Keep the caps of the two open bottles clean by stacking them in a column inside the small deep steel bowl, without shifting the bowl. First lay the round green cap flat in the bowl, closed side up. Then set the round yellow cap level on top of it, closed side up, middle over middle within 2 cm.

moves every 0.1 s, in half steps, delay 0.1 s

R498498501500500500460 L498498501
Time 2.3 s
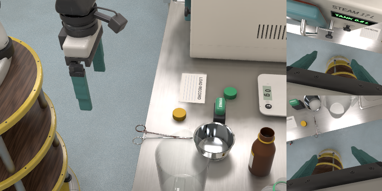C543 R465650414500600500485500401110e379580436 L499657540500600500485500401110e410587545

R501502504500500500460
R510508511500500500460
R529516521499500498500
R548524532499500496500
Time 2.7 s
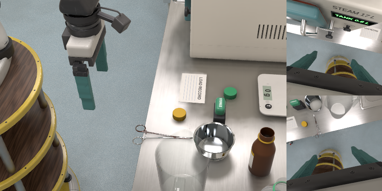C543 R468652416500600500485500401104e381580436 L499657540500600500485500401110e410587545

R564530543500500494469
R576532551498500490500
R582534556498500488500
R582534558497500486500
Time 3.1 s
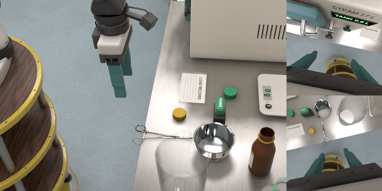C543 R483659426505600499485500401062e390584438 L499657540500600500485500401110e410587545

R582534558499500485500
R582534556499500485500
R584534555498500484500
R584532555498500484500
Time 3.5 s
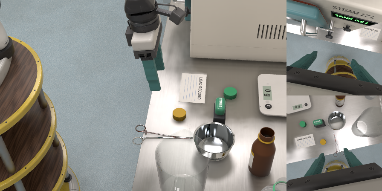C543 R502667438515599498485500401062e402591442 L499657540500600500485500401110e410587545

R584532555496500484500
R583536553496500484500
R581538554498500484500
R581538554498500484500
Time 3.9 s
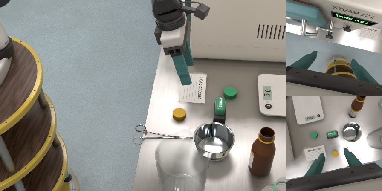C543 R524676452527596496485500401062e417602451 L499657540500600500485500401110e410587545

R581538554498500484500
R580542552498500484500
R577548549497498486500
R575554548498500488500
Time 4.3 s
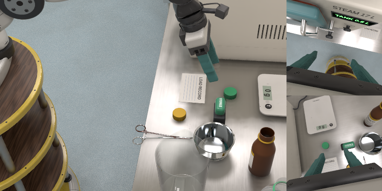C543 R540685463536593495485500401062e426612457 L499657540500600500485500401110e410587545

R561558540499500492500
R542558527
R524546515
R509532507
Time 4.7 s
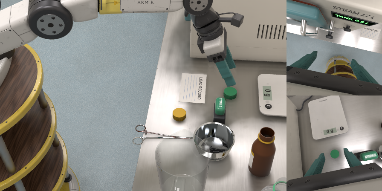C543 R553698472540592494485500401062e437635465 L499657540500600500485500401110e410587545

R501516502
R497504499
hold
hold
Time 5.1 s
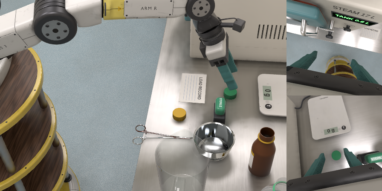C543 R553701472540591494485500401062e438637466 L499657540500600500485500401110e410587545

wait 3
R490498497
hold
R493496498
hold
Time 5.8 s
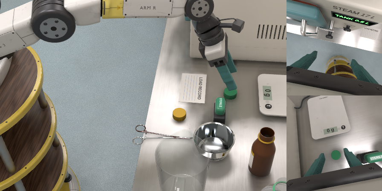C543 R553701472540591494485500401062e437635465 L499657540500600500485500401110e410587545

hold
R496508499
R497520497
R499532496
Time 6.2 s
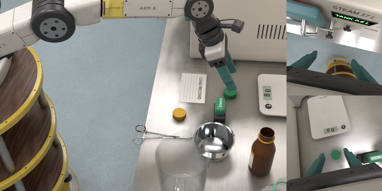C543 R553703472540591494485500401062e438635465 L499657540500600500485500401110e410587545

R499538496
R497536497
R497528499499500498500
R496518499
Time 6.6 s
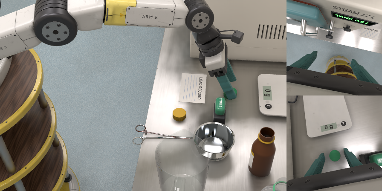C543 R553710471540591494485500401062e438637465 L499657540500600500485500401110e410587545

R496510499
R497504499
R497502499
hold
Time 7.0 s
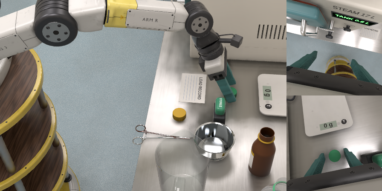C543 R553713471541591494485500401062e438638465 L499657540500600500485500401110e410587545

hold
hold
hold
R496498499500500500472
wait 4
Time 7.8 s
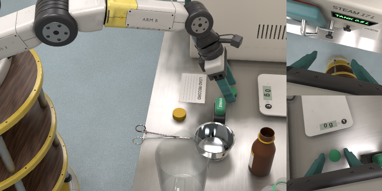C543 R553713471540591494485500401054e438638465 L499657540500600500485500401110e410587545

hold
hold
R495488498
R495472498
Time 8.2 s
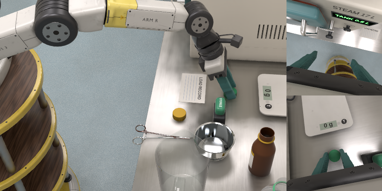C543 R553713471540591494485500401037e438638465 L499657540500600500485500401110e410587545

R495448498500502500500
R494430494
R491414482500504500500
R486406467500510500500
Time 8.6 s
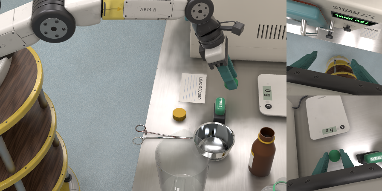C543 R553697470540591493483500401037e437634465 L499657540500600500485500401110e410587545

R477414449500516500500
R471428432500520500500
R465452415500524500500
R461478403500526500500
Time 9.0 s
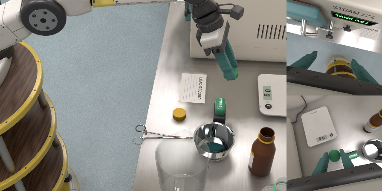C543 R549683458539591488471500404037e434627462 L499657540500600500485500401110e410587545

R462498401500528500500
R462514401500526500500
R464528405500522500500
R466536410500520500500
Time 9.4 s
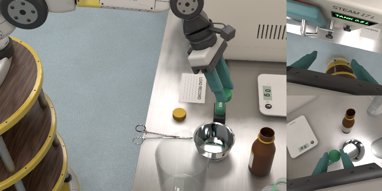C543 R541684436536591481452500412037e428617454 L499657540500600500485500401110e410587545

R471540425500514500500
R477538442500508500500
R483530466
R489520483
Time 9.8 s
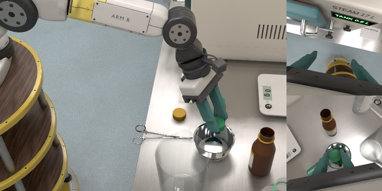C543 R536693421534591478444500417037e426614447 L499657540500600500485500401110e410587545

R494508494
hold
R498498501
hold
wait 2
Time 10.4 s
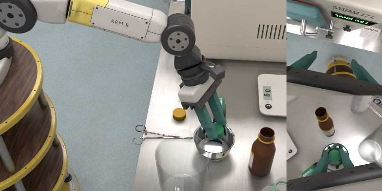C543 R535695419534591477444500417037e426614446 L499657540500600500485500401110e410587545

R498498501
R501498502
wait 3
R496508499
R496520501
